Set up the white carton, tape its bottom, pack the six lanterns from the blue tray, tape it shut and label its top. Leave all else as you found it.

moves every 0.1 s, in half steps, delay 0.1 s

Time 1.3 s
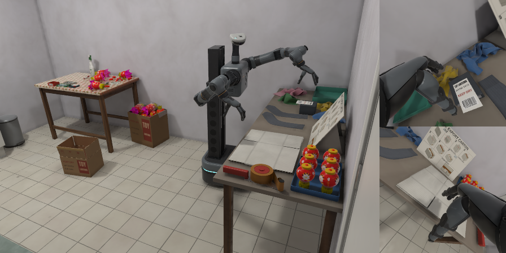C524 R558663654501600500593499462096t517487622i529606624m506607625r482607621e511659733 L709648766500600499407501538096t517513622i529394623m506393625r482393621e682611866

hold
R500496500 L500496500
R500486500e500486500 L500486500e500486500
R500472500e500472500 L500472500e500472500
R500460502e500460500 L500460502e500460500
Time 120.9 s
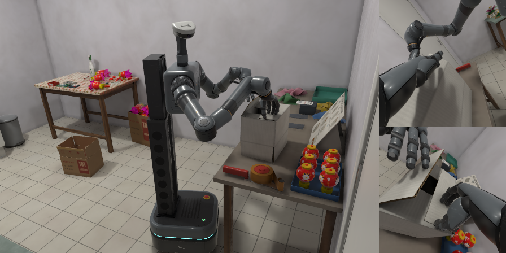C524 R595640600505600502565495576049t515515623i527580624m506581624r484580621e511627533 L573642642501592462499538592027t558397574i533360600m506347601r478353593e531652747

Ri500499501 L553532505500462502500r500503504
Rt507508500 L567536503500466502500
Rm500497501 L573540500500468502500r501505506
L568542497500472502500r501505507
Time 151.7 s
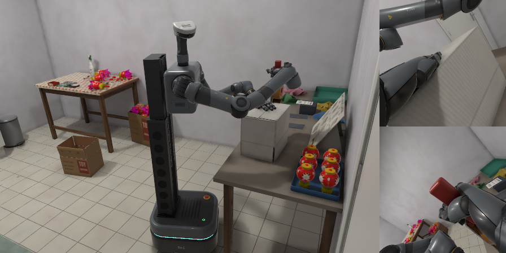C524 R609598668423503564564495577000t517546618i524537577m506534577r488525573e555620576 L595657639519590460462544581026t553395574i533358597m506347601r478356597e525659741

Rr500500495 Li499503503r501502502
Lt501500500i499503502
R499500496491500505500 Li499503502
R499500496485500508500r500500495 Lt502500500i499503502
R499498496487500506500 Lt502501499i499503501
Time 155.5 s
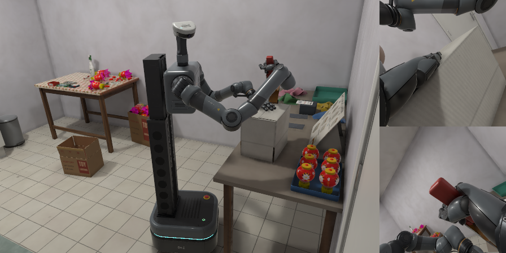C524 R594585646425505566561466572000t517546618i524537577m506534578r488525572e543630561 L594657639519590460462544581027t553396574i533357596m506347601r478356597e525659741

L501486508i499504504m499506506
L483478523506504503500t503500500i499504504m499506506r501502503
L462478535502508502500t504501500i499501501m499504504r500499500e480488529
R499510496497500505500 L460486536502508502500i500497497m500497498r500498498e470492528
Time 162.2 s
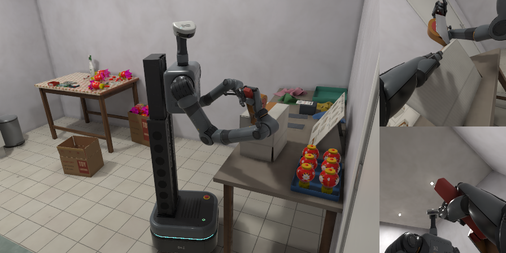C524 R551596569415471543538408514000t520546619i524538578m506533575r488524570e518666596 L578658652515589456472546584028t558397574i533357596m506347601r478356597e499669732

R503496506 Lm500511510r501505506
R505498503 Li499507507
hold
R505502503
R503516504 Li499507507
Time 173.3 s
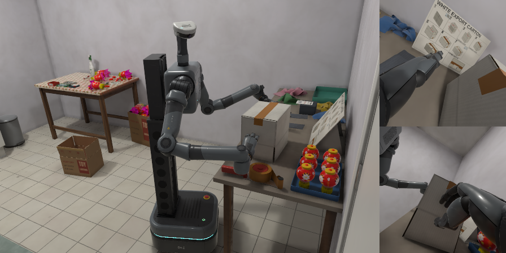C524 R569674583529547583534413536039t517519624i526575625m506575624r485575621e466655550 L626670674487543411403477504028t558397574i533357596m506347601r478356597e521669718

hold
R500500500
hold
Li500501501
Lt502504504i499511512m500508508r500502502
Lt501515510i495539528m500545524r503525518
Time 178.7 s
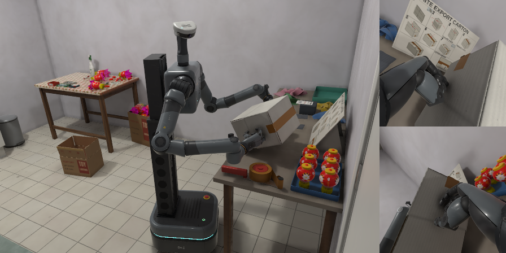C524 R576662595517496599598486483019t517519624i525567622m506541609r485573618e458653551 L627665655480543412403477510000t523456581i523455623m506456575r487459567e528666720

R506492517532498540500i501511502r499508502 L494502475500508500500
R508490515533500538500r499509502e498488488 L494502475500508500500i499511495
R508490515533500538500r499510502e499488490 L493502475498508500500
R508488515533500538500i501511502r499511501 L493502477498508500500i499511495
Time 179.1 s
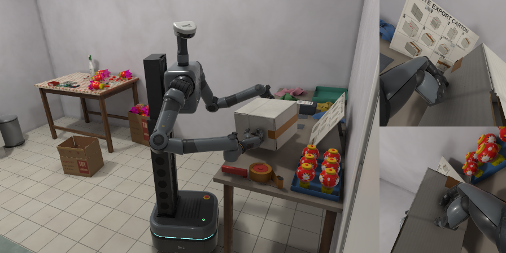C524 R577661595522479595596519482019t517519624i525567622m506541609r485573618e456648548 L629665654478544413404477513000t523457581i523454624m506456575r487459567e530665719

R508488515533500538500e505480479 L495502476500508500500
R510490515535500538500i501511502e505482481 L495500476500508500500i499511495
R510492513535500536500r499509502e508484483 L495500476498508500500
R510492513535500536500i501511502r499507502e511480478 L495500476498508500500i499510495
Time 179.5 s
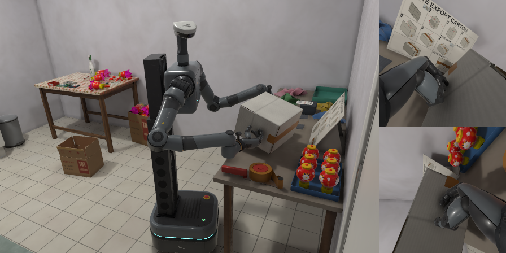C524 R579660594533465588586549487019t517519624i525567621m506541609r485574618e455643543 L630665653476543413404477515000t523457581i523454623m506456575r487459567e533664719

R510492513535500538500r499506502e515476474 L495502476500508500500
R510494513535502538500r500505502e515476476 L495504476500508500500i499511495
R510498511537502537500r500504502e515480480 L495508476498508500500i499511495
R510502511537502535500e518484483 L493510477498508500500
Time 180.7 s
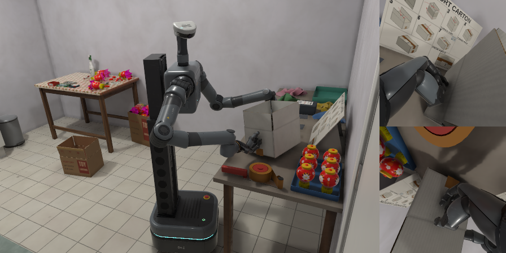C524 R583672592573456553526589538019t517519624i525567621m506541609r485573618e462634534 L634677651469544415405476522000t523457581i523455623m506456575r487459567e538662717

R510516511i501511502r499509502 L487526482i499509495
R507508509504500497500i501511502 L488522486
R493500495r499510502 L502514498498504500500i499508496
R479496479e459514524 L518512516
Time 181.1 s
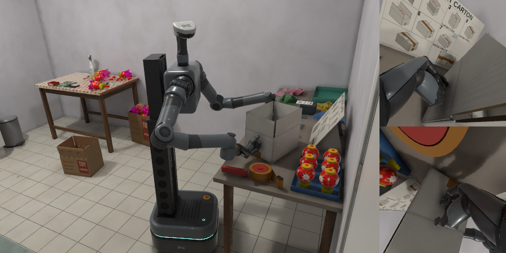C524 R582675591573456552524588541022t517519624i526573622m506541609r485578619e461636535 L634680651468543415406477523000t523458581i523457622m506456575r487459567e538662716

R469498468r499507501 L535504534i500505497
R463500465i500500502r500500501 L538498539i500496502
R475500477i500497502r500497501 L522498525i501493504
R491500491i500498501r500495501 Li501494503
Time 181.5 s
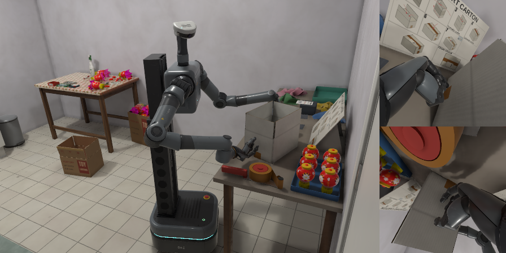C524 R576675585573455551525588541024t517519624i526578624m506541609r484582621e453636539 L641681657468543416406477524000t523457581i523455623m506456575r487459567e544658717

Ri500499501
Rr500498500
hold
hold
Rt500499500i500502500
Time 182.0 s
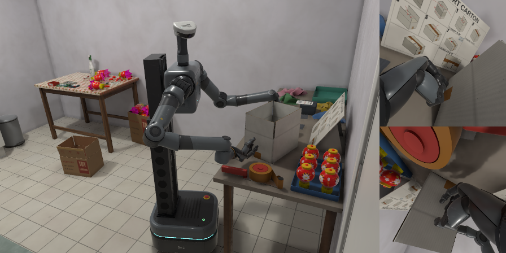C524 R576675585573455551525588541024t517519624i526577625m506541609r485579621e452636539 L641681657468543416406477524000t523456581i524453624m506456575r487459567e544658717

Rt500493501i501508501m500498494r500494498
Rt500482501i502516501m500497482r502478488
Rt500474499i502523499m500500475r502466469
Rt501479498i502520498m500505474r502471456
Rt500485497r501484463
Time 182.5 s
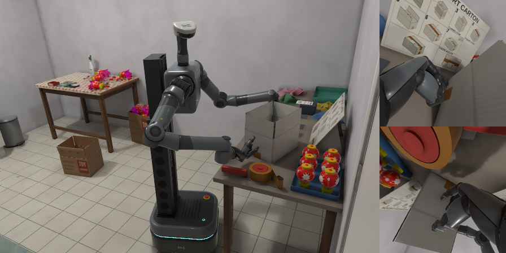C524 R576675585573455551525588541055t517497624i528598626m506539587r487548599e452636539 L641681657468543416406477524000t523456581i524453624m506456575r487459567e544658717

Rm500503493
Rm500501498
Rr500501495
R497490496t500505502i499494501
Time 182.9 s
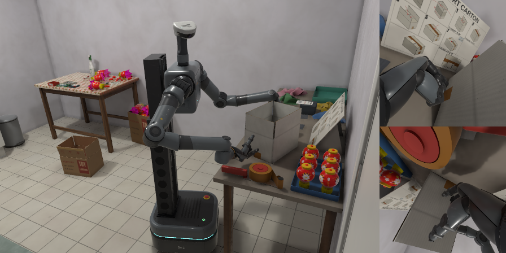C524 R576675585573455551525588541070t517487622i529604624m506544575r487539570e452636539 L641681657468543416406477524000t523456581i524453624m506456575r487459567e544658717

R493476493t500511502i499489501
R490456485498500498500i499490500e479476497
R489436475494498497500t500504501i500500499e471470498
R497428462483496490500i500500499
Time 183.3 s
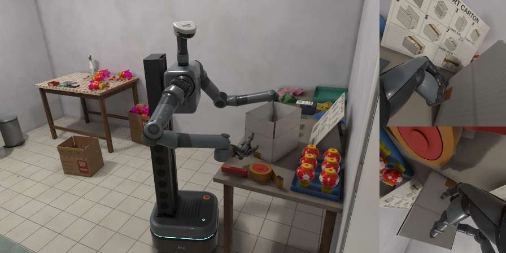C524 R574668582573455552526588540055t517496624i528592626m506544575r487541567e449631538 L641681657468543416406477524000t523456581i524453624m506456575r487459567e544658717

R516436451469494480500t500499500
R535448443458490473500
R546460441449488469500t500501499i500499500
R555468446445486467500t500503499
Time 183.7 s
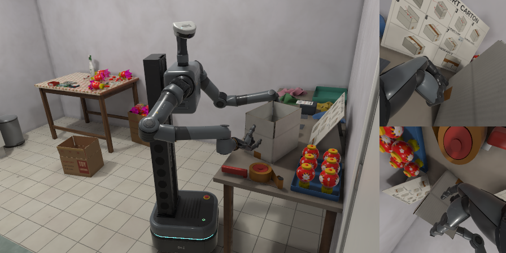C524 R578655572563460567537591519056t517496624i528592625m506544575r487541567e452627535 L641681657468543416406477524000t523456581i524453624m506456575r487459567e544658717

R559472456445484469500t500503500
R562476467444482473500t500501500i500497500
R565482477444480475500t500505501i499493500m500500498r500500498
R570486482444478475500t500502500i500499500m500500499r500499500e579482475
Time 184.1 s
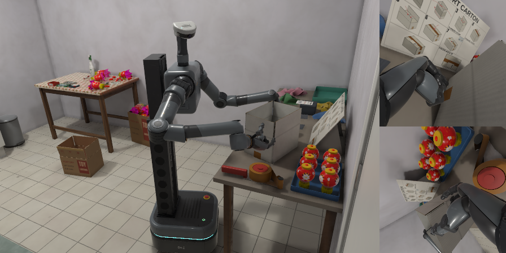C524 R590650564546481587556582488052t517499624i528590625m506544575r487541567e466626530 L641681657468543416406477524000t523456581i524453624m506456575r487459567e544658717

R571488488444478477500t500501500i500503500m500500501r500500501
R574490494443478480500m500500501r500500501
R577494500441476482500
R577496506441474484500
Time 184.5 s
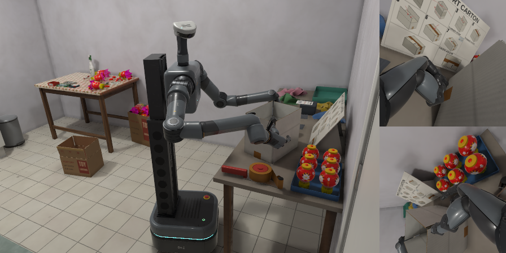C524 R606649563529513595573562470050t517501624i528591625m506544575r487540567e485623526 L641681657468543416406477524000t523456581i524453624m506456575r487459567e544658717

R578498508444472486500
R580500509444472486500
R580502509442474486500
R582504509440474488500
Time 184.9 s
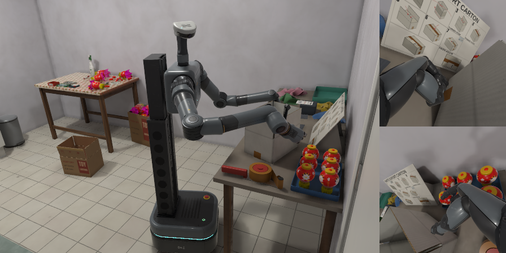C524 R622650563513550586586538465050t517501624i528592625m506544575r487540567e506622529 L641681657468543416406477524000t523456581i524453624m506456575r487459567e544658717

R582506509440472490500
R582506509440472490500
R580508507440474490500
R577510504440474492500
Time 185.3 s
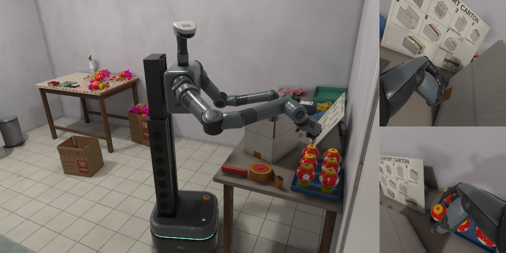C524 R639652564503582558595517472050t517501624i528592625m506544575r487540567e526619538 L641681657468543416406477524000t523456581i524453624m506456575r487459567e544658717

R577512502439476494500
R577514500439478494500
R574516498439478494500
R566522497443480496500
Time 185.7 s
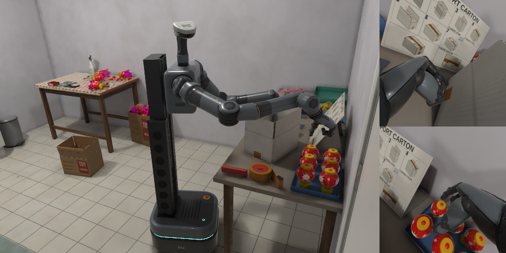C524 R656655561499599517599503485050t517501624i528592625m506544575r487540567e544614552 L641681657468543416406477524000t523456581i524453624m506456575r487459567e544658717

R556532498451482497500
R540538499465488497500
R522538501479494497500
R508530501492498497500
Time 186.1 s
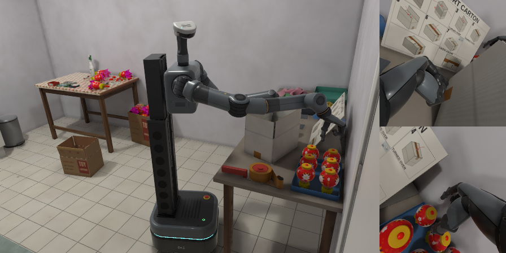C524 R666660559501599485600499496050t517501624i528592625m506544575r487540567e552613564 L641681657468543416406477524000t523456581i524453624m506456575r487459567e544658717

R502516502498498498500
R500506500
hold
hold
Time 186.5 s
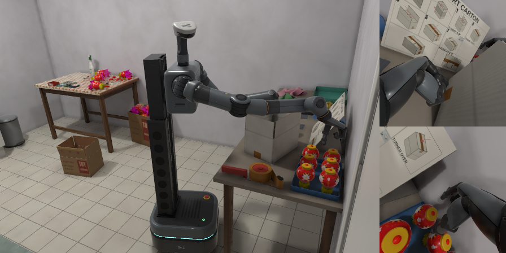C524 R667663559502599483600498497050t517501624i528592625m506544575r487540567e552614565 L641681657468543416406477524000t523456581i524453624m506456575r487459567e544658717

hold
R502530500t500501500i500498500
R504554497t500507500i499492500
R502552498t500510500i499489500
R502532500t500510500i499489500
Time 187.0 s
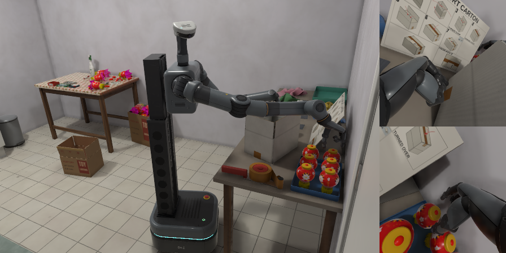C524 R668671559502599483600498497044t517505624i527587625m506544575r487540567e553617569 L641681657468543416406477524000t523456581i524453624m506456575r487459567e544658717

R500516500t500509500i499489500
R498506500t500508500i499488500
Rt500508500i499488500
Rt500507500i500494500
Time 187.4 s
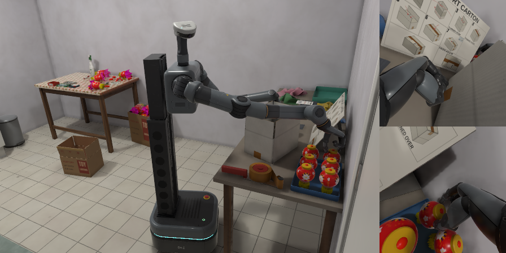C524 R668674559502599483600498497026t517516624i526572625m506544575r487540567e553618570 L641681657468543416406477524000t523456581i524453624m506456575r487459567e544658717

Rt500501499i499495499
Rt501511498i499485496m500500498r500500498
Rt502522495i498476491m500500497r500500497
Rt503527494i498475490m500500497r500500497
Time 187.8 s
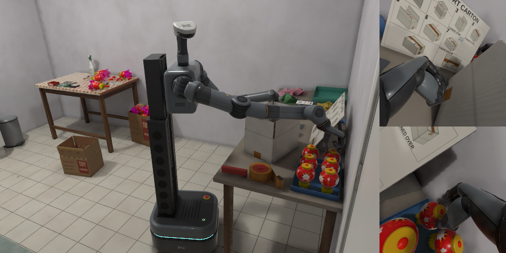C524 R668674559502599483600498497023t516516624i525568625m506544574r487540566e553618570 L641681657468543416406477524000t523456581i524453624m506456575r487459567e544658717

Rt504529493i498474490m500500497r500500497
Ri498473490m500500497r500500497
R500496500t506529493m500500497r500500497
Rt507528493m500500497r500500497
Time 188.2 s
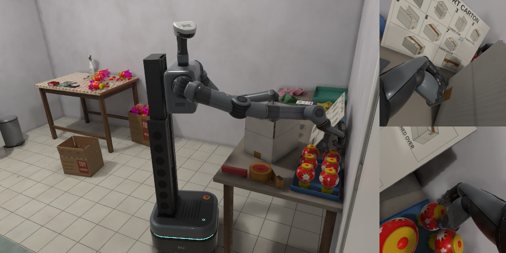C524 R668674559502599483600498497021t514518623i525567625m506544570r487540562e553618570 L641681657468543416406477524000t523456581i524453624m506456575r487459567e544658717

R500494500t507527494i498474490m500500497r500500497
R500494500t507525494i498475490m500500497
R500494500t506524495i498476491m500500497r500501498
R500494500t505523495i498477492m500500497
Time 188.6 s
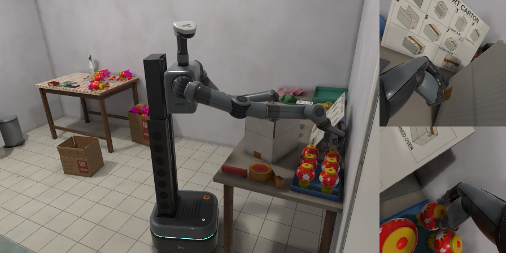C524 R668673559502599483600498497022t515517623i525567625m506544566r487541558e553617570 L641681657468543416406477524000t523456581i524453624m506456575r487459567e544658717

Rt505522495i498478492m500501498
Rr500501499
hold
Rt505523495r500501499
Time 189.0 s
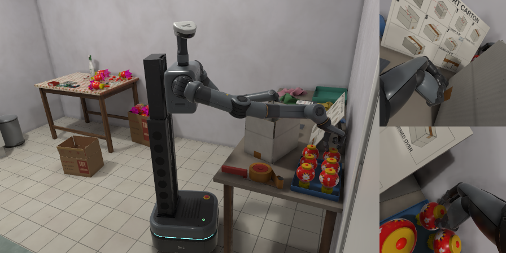C524 R668672559502599483600498497022t516517623i525567625m506545564r487542557e553617570 L641681657468543416406477524000t523456581i524453624m506456575r487459567e544658717

R500498500t505524495i498477492
R500484500
R500464500
R498436498500498500500e496472472
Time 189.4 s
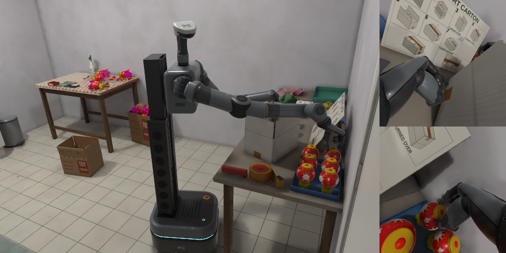C524 R668669559502599483600498497022t516517623i525567625m506545564r486543556e553616568 L641681657468543416406477524000t523456581i524453624m506456575r487459567e544658717

R498412500e496460470
R498398500500498500500
R499392504500496500500
R490400515500492500500
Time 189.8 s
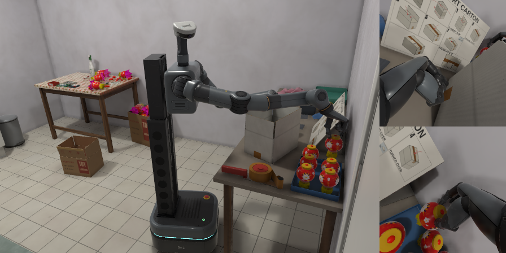C524 R668648559503598483600497500022t516517623i525567625m506545564r486543556e552607563 L641681657468543416406477524000t523456581i524453624m506456575r487459567e544658717

R480408531500490500500
R466424549500486498500t505523495
R456434565500482498500
R449440574500480498500e474486461
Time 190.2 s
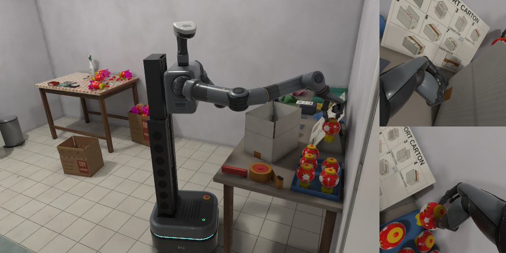C524 R661631569506598483599495510023t516517623i525567625m506545564r486543556e548603555 L641681657468543416406477524000t523456581i524453624m506456575r487459567e544658717

R448442578500478500500e480480470
R446442580500478500500
R448442580500478498500
R448444580500478498500
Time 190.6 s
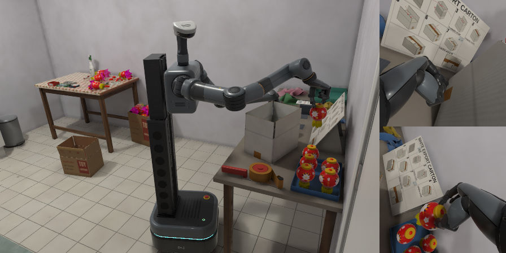C524 R650619586511598483596494526023t517517624i525567625m506545564r486543556e544600550 L641681657468543416406477524000t523456581i524453624m506456575r487459567e544657717

R446444580500478500500
R447456582500474500500
R445470586500470498500
R441486589500468498500
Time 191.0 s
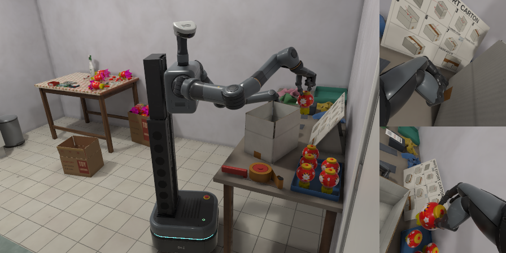C524 R639609603516598484590493543023t517517624i525567625m506545564r486543556e543598549 L641681657468543416406477524000t523456581i524453624m506456575r487459567e544657717

R439498589500464498500
R443510585500464498500e498510498
R452522575499466496500e498512498
R467546557502470498500e495524497
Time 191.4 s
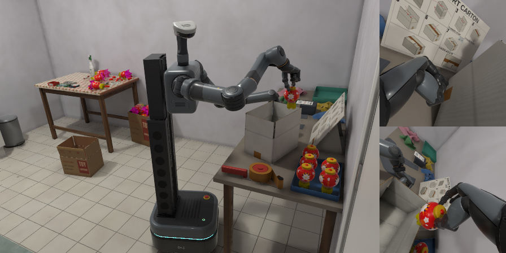C524 R627610621522597488576491565023t517517624i525567625m506545564r486543556e543600548 L641681657468543416406477524000t523456581i524453624m506456575r487459567e544657717

R485572534500474498500e491536493
R500594516500478498500
R509606507500480498500
R510610503500480498500
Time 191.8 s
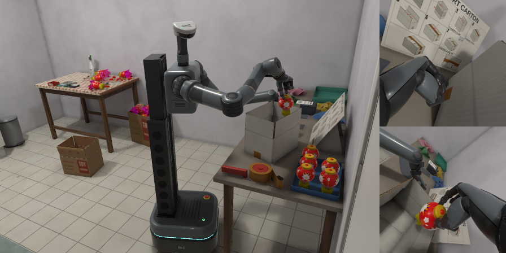C524 R626629626525596491563490577023t517517624i525567625m506545564r486543556e541609547 L641681657468543416406477524000t523456581i524453624m506456575r487459567e544658717

R510610503500482498500
R512610500500484498500
R514608500502486500500
R516606502502490500500
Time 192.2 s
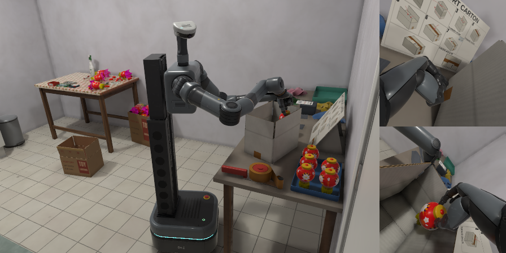C524 R629652627527596495553490584023t517517624i525567625m506545564r486543556e539619548 L641681657468543416406477524000t523456581i524453624m506456575r487459567e544658717

R516598502500496498500
R514578500
R508558501
R504536499500500500500
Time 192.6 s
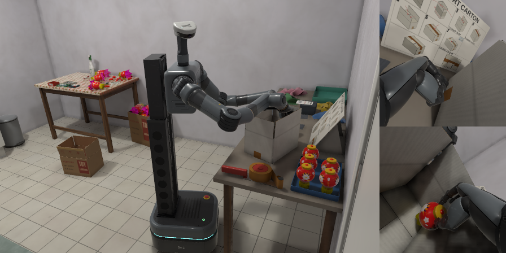C524 R632670627528596495551490585023t517517624i525567625m506545564r486543556e538626552 L641681657468543416406477524000t523456581i524453624m506456575r487459567e544658717

R502518500
hold
hold
hold
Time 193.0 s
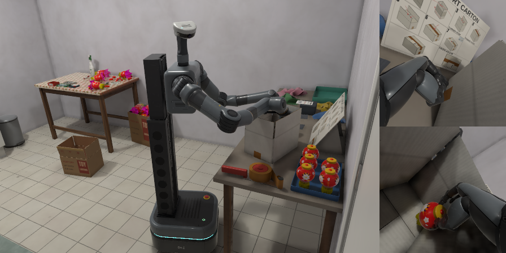C524 R632673627528596495551489585023t517517624i525567625m506545564r486543556e538627552 L641681657468543416406477524000t523456581i524453624m506456575r487459567e544658717

hold
R498500500t503518497i499482495
R498502500t501506500i500494499
R500500500t500499500i500501500
R500496500t500499500
R500488500t500499500i500502500
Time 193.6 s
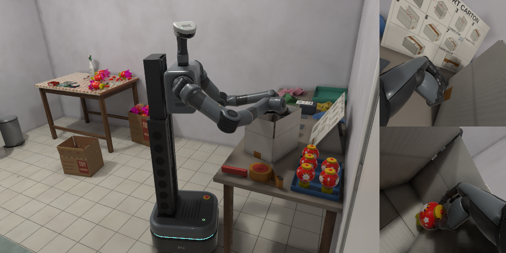C524 R632673627528596495551489585025t516515624i526569626m506545564r486543556e538627552 L641681657468543416406477524000t523456581i524453624m506456575r487459567e544658717

R498474500t500498500i500502500e503480492
R490452497t501495500i501507500m500500502r500499502e500474486
R481430496t500491500i501513500m500499505r500499505e495470478
R473412496500502500500t500488500i501516500m500498507r500498506
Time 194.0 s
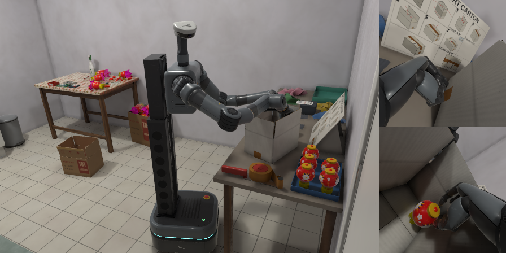C524 R631665627528596495551489585031t517512624i526574626m506545565r487542557e538623549 L641681657468543416406477524000t523456581i524453624m506456575r487459567e544658717

R471400496500506502500t500487500i502515500m500499507r500498506
R477396495503510504500t500493499m500500506r500499505
R485398494503514504500t500498499r500500504
R496416482505520505500t500501500i500501499
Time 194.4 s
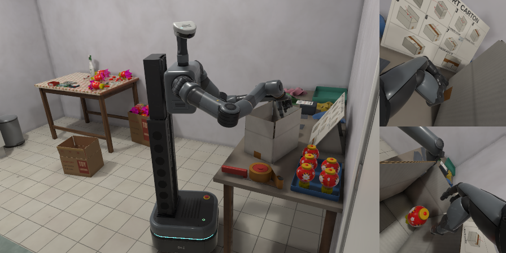C524 R625644625527596495556489582051t517499623i528591626m506543573r487540565e538615545 L641681657468543416406477524000t523456581i524453624m506456575r487459567e544658717

R504438469505526505500m500500501
R515468449505532507500
R522486438507534507500
R527496432507536507500
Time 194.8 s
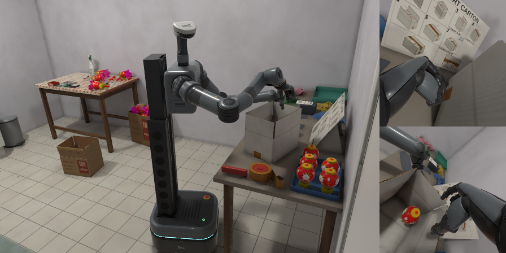C524 R627633618521598494572489569051t517500624i528591625m506543575r487540566e536611543 L641681657468543416406477524000t523456581i524453624m506456575r487459567e544658717

R529498429507538507500
R527498430507538507500
R526502428505536507500e493488491
R528510426505532507500
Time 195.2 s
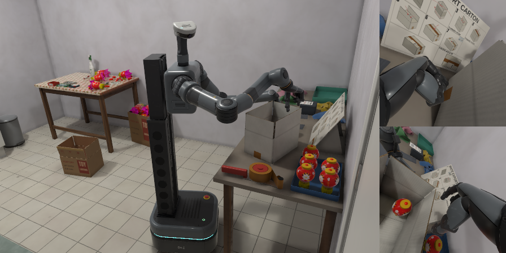C524 R633632602514599495588490545051t517500624i528592625m506543575r487540566e534610541 L641681657468543416406477524000t523456581i524453624m506456575r487459567e544658717

R530520423505528505500
R533534417505524503500
R534544409505520503500
R534550407503518504500
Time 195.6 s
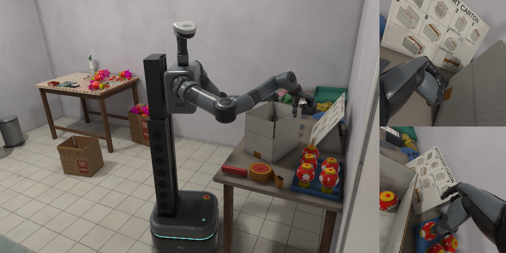C524 R639638585509600496596492527051t517500624i528592625m506543575r487540566e533611540 L641681657468543416406477524000t523456581i524453624m506456575r487459567e544658717

R534550409502518502500 L500500500
R534552411502516502500
R534552409503516504500
R534550411503518504500
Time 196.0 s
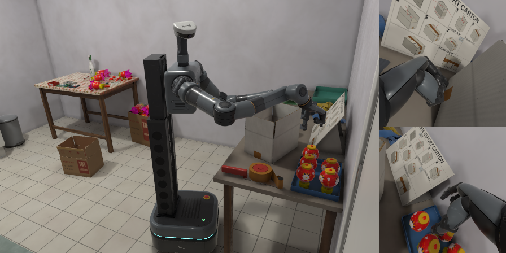C524 R647649565506600498599495514051t517500624i528592625m506543575r487540566e533614541 L641681657468543416406477524000t523456581i524453624m506456575r487459567e544658717

R536550408502518502500
R534548413502516502500
R530542421502514502500
R522532440500512500500
